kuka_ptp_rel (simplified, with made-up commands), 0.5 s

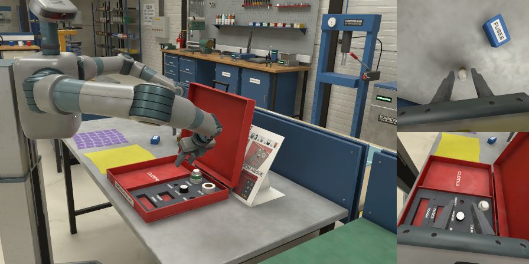R joints 97 43 -118 101 -44 51 -82, 537 -116 972, -26 60 -75, 92 39 0, 47. L joints 90 64 -115 81 -86 65 -111, 590 560 865, 0 0 -100, -80 60 0, 47. Torso joints 765. Base. Camera 377 -1386 1513, 16 94 -31, 99 -16 2

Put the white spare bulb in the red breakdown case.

L: PTP_REL {A1 0.01, A2 0.00, A3 0.05, A4 -0.06, A5 0.03, A6 0.04, A7 -0.08}
L: GRIP(40.9)
